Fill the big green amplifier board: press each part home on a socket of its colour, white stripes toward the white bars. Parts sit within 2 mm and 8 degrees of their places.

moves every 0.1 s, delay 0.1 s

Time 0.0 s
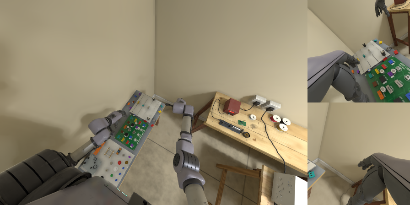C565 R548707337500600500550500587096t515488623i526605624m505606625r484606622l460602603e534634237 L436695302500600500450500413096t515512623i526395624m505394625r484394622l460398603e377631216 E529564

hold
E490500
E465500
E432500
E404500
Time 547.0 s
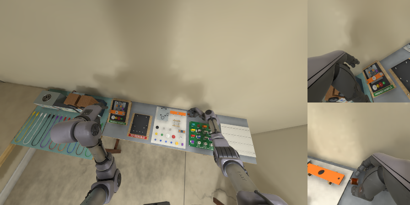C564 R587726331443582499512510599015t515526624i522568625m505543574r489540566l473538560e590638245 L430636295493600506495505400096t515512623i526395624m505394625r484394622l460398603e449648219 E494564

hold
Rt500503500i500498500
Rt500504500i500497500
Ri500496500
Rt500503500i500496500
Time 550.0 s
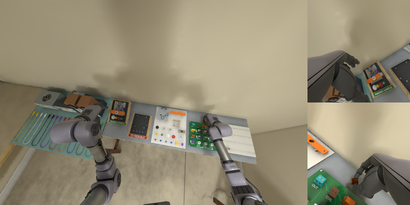C564 R612708308502600506508494599005t514533624i522560625m505545562r488543556l472539551e602640203 L430636295493600506495505400096t515512623i526395624m505394625r484394622l460398603e449648219 E494564

R532501470502499481500
R531502470502499482500
R531502470503498481500
R530503471503498481500t504510497l500501499
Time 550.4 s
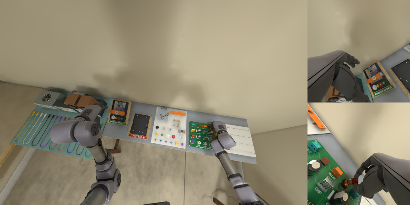C564 R626711294533594511503488599005t514533624i522560625m505545562r488543556l472539551e605636190 L427639295493600506495505400096t515512623i526395624m505394625r484394622l460398603e446651219 E494564

R529504471503499481500
R528505472503499481500
R527505474502498482500
R525506476503498482500
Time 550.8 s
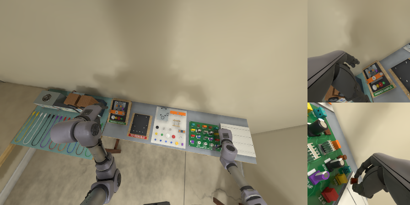C564 R643710280558580515497484599005t516533624i522560625m505545562r488543556l472540550e613627184 L430636295493600506495505400096t515512623i526395624m505394625r484394622l460398603e449648219 E494564

R522507479503498481500
R516511483502498483500
R511514488502499486500
R507516493502499490500
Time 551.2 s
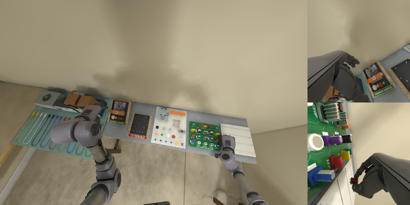C564 R652713272577561520489482598005t516533624i522560625m505545562r488543556l472540550e612629185 L430636295493600506495505400096t515512623i526395624m505394625r484394622l460398603e449648219 E494564

R502516498501500495500
R500512500
R499505500499500500500
hold
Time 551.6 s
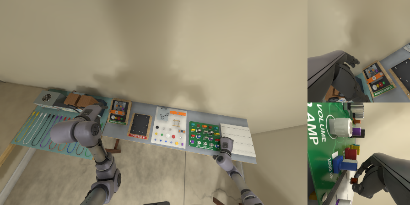C564 R653718271581555521488481597005t516533624i522560625m505545562r488543556l472540550e609632188 L430636295493600506495505400096t515512623i526395624m505394625r484394622l460398603e449648219 E494564

Rt501510497i499489496
hold
R501500501501503501500
R501501502501507503500
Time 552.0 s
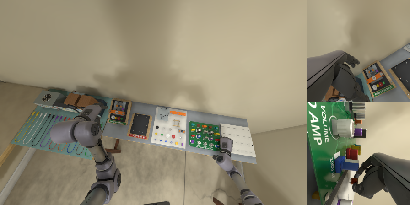C564 R653719271581555521488482598005t515533624i522560625m505545562r488543556l472540550e609632188 L430636295493600506495505400096t515512623i526395624m505394625r484394622l460398603e449648219 E494564

R500502502501507503500
R500502501
R500503500500501500500
R500503500
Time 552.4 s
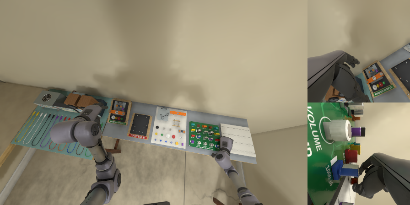C564 R650722272580558515496480598005t515533624i522560625m505545562r488543556l472540550e604637190 L426639295493600506495505400096t515512623i526395624m505394625r484394622l460398603e446651219 E494564

hold
hold
hold
R500502500
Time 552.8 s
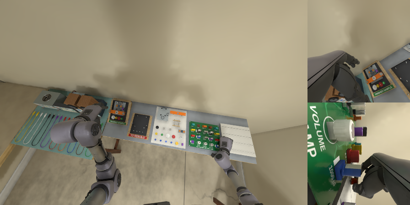C564 R654720271580558515496480598005t515533624i522560625m505545562r488543556l472540550e606634190 L430636295493600506495505400096t515512623i526395624m505394625r484394622l460398603e449648219 E494564

R500503500
R500502500
R500501500
hold
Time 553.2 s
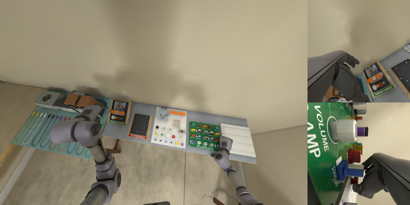C564 R650724272580557515496480598005t515533624i522560625m505545562r488543556l472540550e603638191 L427639295493600506495505400096t515512623i526395624m505394625r484394622l460398603e446651219 E494564

hold
Rt502505499i500495498
Rt501500500i500500501
Rt500499500i500501500
hold
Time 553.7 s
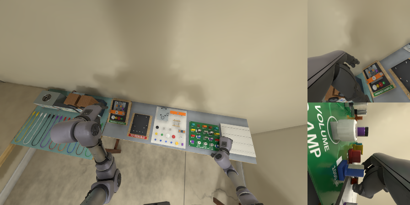C564 R654721271580558515496480598006t515532624i522561626m505545562r488543556l472540550e606635190 L430636295493600506495505400096t515512623i526395624m505394625r484394622l460398603e449648219 E494564

Rt500499500i500501499
Rt500499500
Rt500496500i500503500
Rt500497500
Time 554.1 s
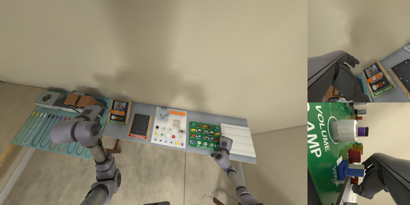C564 R654721271580558515496480598008t514531624i522562625m505545562r488543556l472540550e606635190 L430636295493600506495505400096t515512623i526395624m505394625r484394622l460398603e449648219 E494564

Ri500503500m500499504r500499503l500499503
Rm500499506r500499505l500499504
R500497500m500500507r500499505l500499504
R500491500t501499500m500500506r500499506l500499505
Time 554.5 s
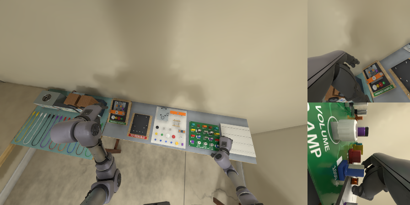C564 R654721271580558515496480598012t514528624i522565625m505544566r488542559l472540553e606635190 L430636295493600506495505400096t515512623i526395624m505394625r484394622l460398603e449648219 E494564

R501484500500501500500m500500505r500499505
R501479501501501501500m500500504l500499504
R502478501502503502500l500499502
R505479501503505503500m500500501r500500501
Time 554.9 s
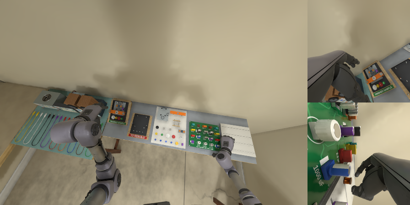C564 R654715271580558514497480598013t515527624i522566625m505544573r489540565l473538558e608632186 L430636295493600506495505400096t515512623i526395624m505394625r484394622l460398603e449648219 E494564

R508484502505507505500
R511491503506509507500
R511496504506509506500
R509500503506508505500
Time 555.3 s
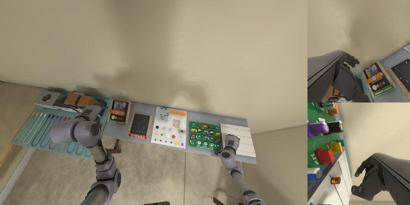C564 R658708272576565509511473596013t515527624i522566625m505544574r489540566l473538559e612629185 L430636295493600506495505400096t515512623i526395624m505394625r484394622l460398603e449648219 E494564

R505502501504506504500
hold
R500500500
hold
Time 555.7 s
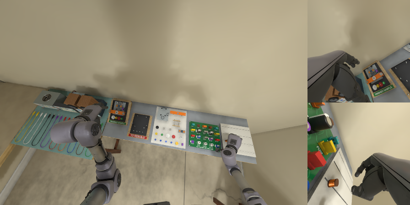C564 R659708273573568507519469593013t515527624i522566625m505544574r489540566l473538559e611630186 L430636295493600506495505400096t515512623i526395624m505394625r484394622l460398603e449648219 E494564

hold
Rt500499501i500502501m500500501
Rt499491502i501512503m500500512
Rt499477502i502526502m500511533
Rt500468499i503532499m500541546
Rt501471497i503526496m500555535
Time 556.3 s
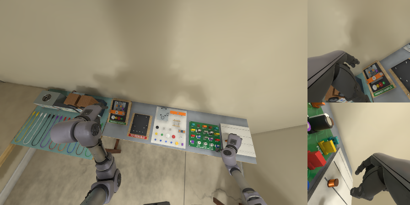C564 R659708273573568507519469593041t514511627i524586628m505548600r489540566l473538559e611630186 L430636295493600506495505400096t515512623i526395624m505394625r484394622l460398603e449648219 E494564

Rm500547516
Rm500526502
hold
hold
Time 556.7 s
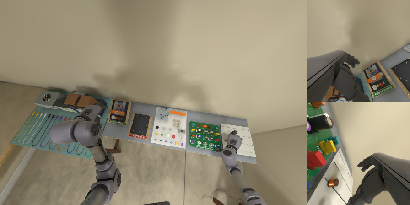C564 R659708273573567507519469593096t515489623i526603625m505602626r489540566l473538559e611630186 L430636295493600506495505400096t515512623i526395624m505394625r484394622l460398603e449648219 E494564

R500499500501503504500t500503501i500497500m500495500
R500497500502506508500t500506501i499494500m500491500
R499496500503509511500t500509501i499492500m500489500
R498497500503511512500t500510500i499493499m500490500
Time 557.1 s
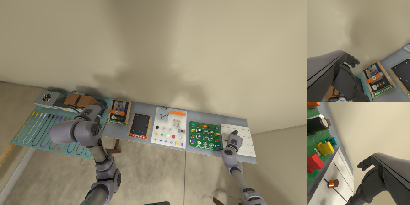C564 R656711274568573505527469591090t515493624i525597626m505598625r489540566l473538559e609632186 L427639295493600506495505400096t515512623i526395624m505394625r484394622l460398603e446651219 E494564

R497498499503511513500t499510500i499493499m500490500
R497498499504511514500t499510500i499491500m500489500
R496498498504512514500t500511500i499490500m500489500
R496499498503512514500t500511500i499490500m500489500
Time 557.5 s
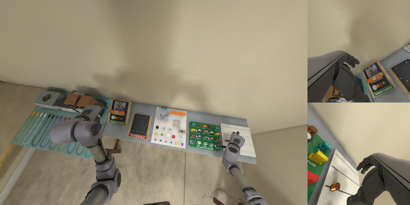C564 R654710273551586499548472583065t515506624i524587626m505585625r489540566l473538559e610630186 L427639295493600506495505400096t515512623i526395624m505394625r484394622l460398603e446651219 E494564

R497500498503511513500t500511500i499490500m500489500
R497500499504511513500t500510500i499489500m500489500
R497501499504511514500t500510500i499493500m500495500
R497501498503511514500t500504500i500495500m500496500
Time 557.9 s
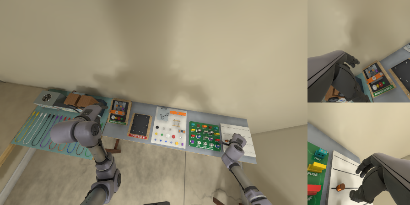C564 R655708271532595497567480572038t515519624i523573626m505571625r489540566l473538559e616625185 L430636295493600506495505400096t515512623i526395624m505394625r484394622l460398603e449648219 E494564

R498502498503511514500t500503500i500496500
R498505498503511513500t500501500i500498500m500499500
R498508499503511513500t500506499i500497499m500497499r500500499l500500499
R499511499503509511500t500502500i500499500m500499500r500499500l500500501
